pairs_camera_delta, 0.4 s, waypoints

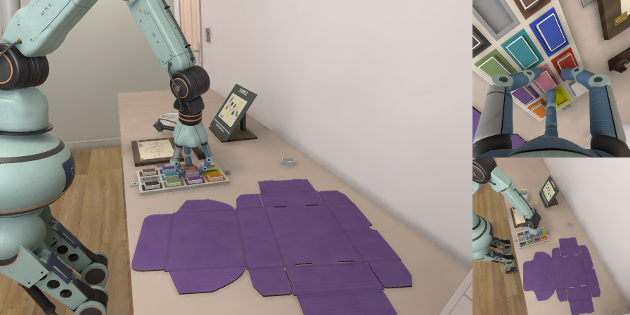R -129 27 1038, -7 83 56, 68 -37 63, 40, tips 0 -28 147, 23 13 145, -25 15 147. Base. Camera 418, 0 -94 -35

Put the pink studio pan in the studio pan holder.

position x=+0 y=+0 z=+0 rotation rx=+0.1 ry=+0.7 rz=+0.2 grip=-3 thumb thumb_x=+0 thumb_y=+1 thumb_z=+0 index index_x=+0 index_y=+0 index_z=+1 middle middle_x=+1 middle_y=+0 middle_z=+0 | base forward=+0 left=+0 turn_left=+0.0
